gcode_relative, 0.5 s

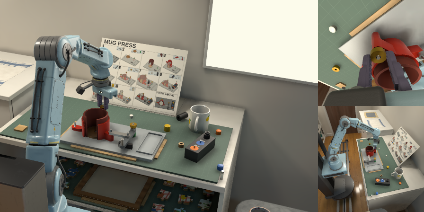R 574 23 977, 0 0 -100, -40 -92 0, 25. Base. Camera -823 -572 1762, 86 22 -46, 27 -96 5

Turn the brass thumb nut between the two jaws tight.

G91 G1 X3.9 Y-0.8 Z-0.1 A0.1 B0.1 C-16.4 S35.5
